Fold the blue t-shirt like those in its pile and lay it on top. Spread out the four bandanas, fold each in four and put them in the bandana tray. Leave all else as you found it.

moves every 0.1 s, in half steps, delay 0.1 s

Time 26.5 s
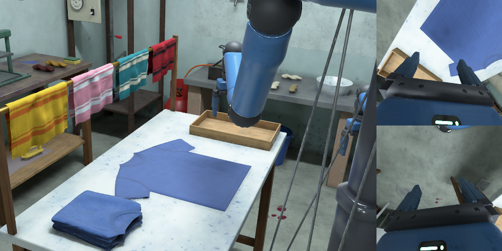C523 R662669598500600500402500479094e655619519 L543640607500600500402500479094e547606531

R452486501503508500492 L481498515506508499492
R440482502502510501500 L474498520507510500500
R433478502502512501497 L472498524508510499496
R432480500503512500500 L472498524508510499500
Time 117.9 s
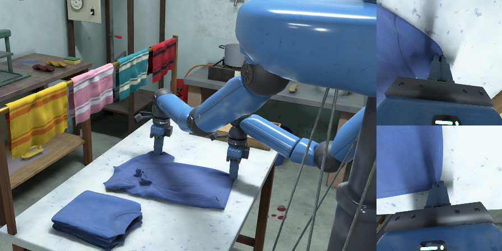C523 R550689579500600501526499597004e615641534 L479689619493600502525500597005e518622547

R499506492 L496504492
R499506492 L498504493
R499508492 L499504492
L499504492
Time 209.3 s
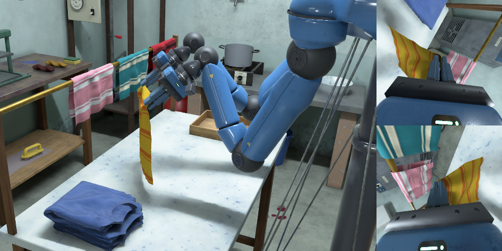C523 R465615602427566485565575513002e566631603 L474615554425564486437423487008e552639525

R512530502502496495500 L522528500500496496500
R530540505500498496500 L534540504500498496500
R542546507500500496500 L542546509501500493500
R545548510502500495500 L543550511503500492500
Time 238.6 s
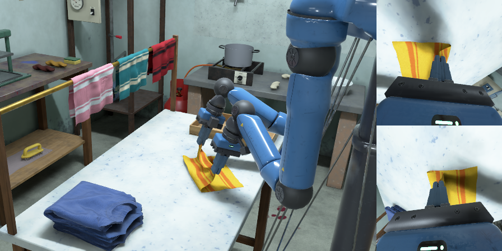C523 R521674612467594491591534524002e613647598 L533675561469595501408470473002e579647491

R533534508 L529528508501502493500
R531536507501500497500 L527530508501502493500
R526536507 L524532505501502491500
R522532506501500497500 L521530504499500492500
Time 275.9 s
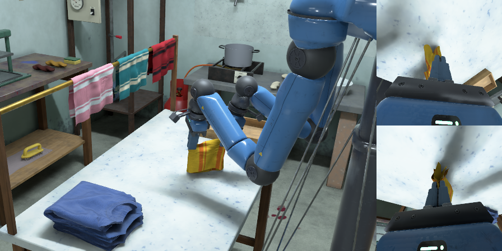C523 R538662589473596505526512404006e622647597 L511662581490597521473477593002e561644515

R500500500
hold
hold
hold
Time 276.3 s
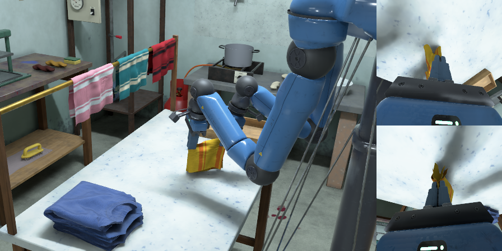C523 R538662589473596505525512404006e622647597 L511662581490597521473477593002e561644515

hold
hold
hold
hold
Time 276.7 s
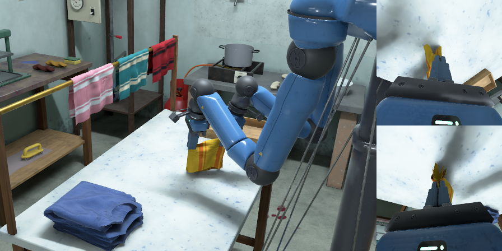C523 R538662589473596505525512404006e622647597 L511662581490597521473477593002e561644516

hold
hold
hold
hold
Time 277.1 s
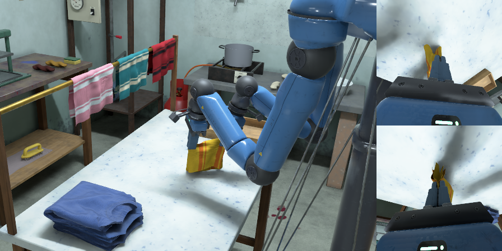C523 R538662589473596505525512404006e622647597 L511662581490597521473477593002e561644515

hold
B500496494
B502489481
B503480465
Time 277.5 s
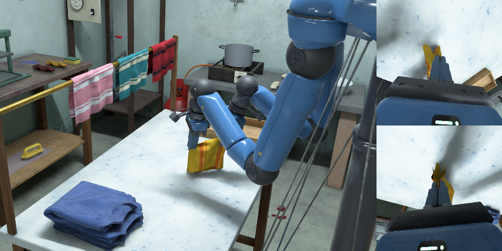C523 R539662591473596506524513404006e622647598 L511662583490597521474477594002e561644516

B503471451
B503465441
B504463436
B504463436
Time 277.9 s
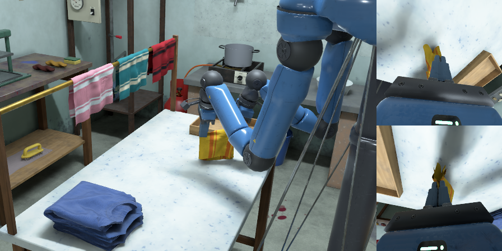C523 R553662616474596510508512401006e634647608 L524662613494597522489477597002e562644536

B503466441
B503472450
B502479462
B502488478
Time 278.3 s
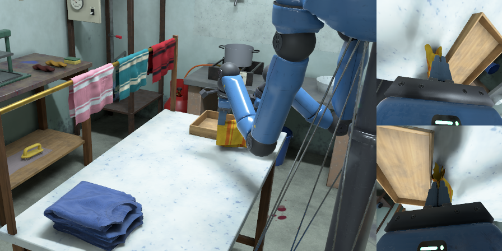C523 R573662641476596514490512401006e653647619 L544662643497597522507478597002e568644563

hold
hold
hold
hold
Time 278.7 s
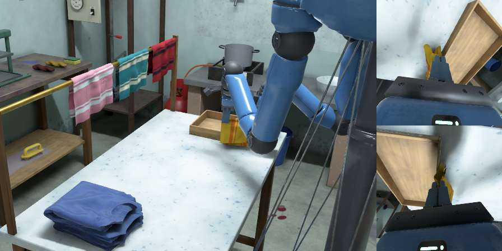C523 R574662642476596515489512401006e654647619 L545662644498597523508477597002e569644565

hold
hold
hold
hold
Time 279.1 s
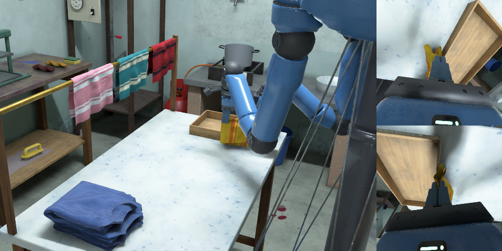C523 R574662642476596515489512401006e654647619 L545662644498597523508477597002e569644565

hold
hold
hold
hold
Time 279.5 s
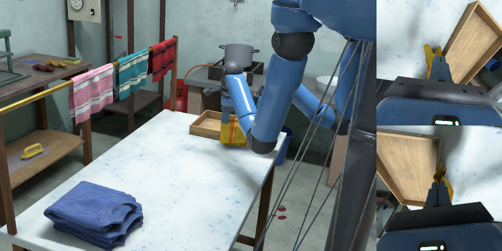C523 R574662642476596515489512401006e654647619 L545662644498597523508477597002e569644565

hold
hold
R504500499499504501500 L506500503500504503500
R511500498497510500500 L513500507498510504500
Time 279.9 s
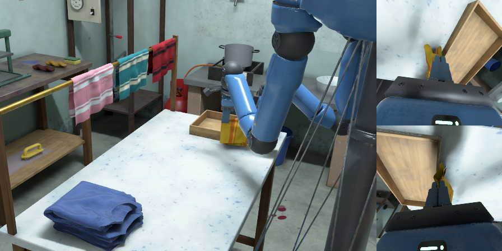C523 R574662642476596515488512401006e654647619 L545662644498597523508477597002e569644565

R520500498496514501500 L521500513498516504500
R524502499496518501500 L525500518498520504500
R527502502494520500500 L530500524497522506500
R528502507494520500500 L533502526497522506500
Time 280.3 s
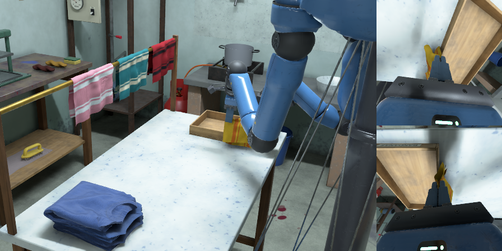C523 R578662642477596514476509403006e658647619 L550662648497598522522479595002e570644567

R527504511497516500500 L530504529496518504500
R522506515497512500500 L527504532494514503500
R522506520499510499500 L527504532493510498500
R525504526500510497500 L526504533493508496500
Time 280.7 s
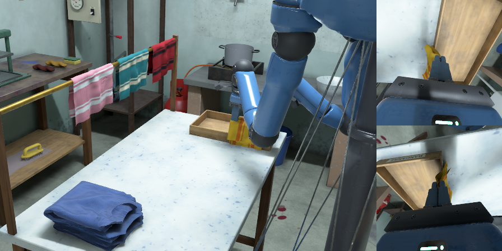C523 R584663645479597514465506406006e662647617 L557663655497598518534484593002e571642573

R523506530502508496500 L523506536493508493500
R520508533500506494500 L521508537492506494500
R519510535499502496500 L519510537490502498500
R517514536496500496500 L516512537489500500500
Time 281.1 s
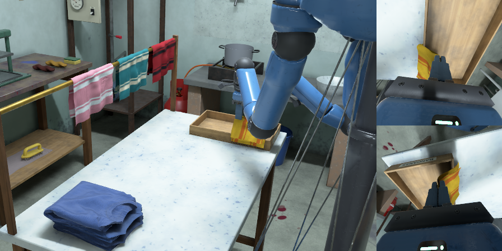C523 R589665652483597515461507408006e663646615 L562665663502599511538489592002e571638582

R514518536493500496500 L516516534489500500500
R514520536493500496500 L515522533489500502500
R513524532493498496500 L513524532490500504500
R512526530493498496500 L513526532490500504500
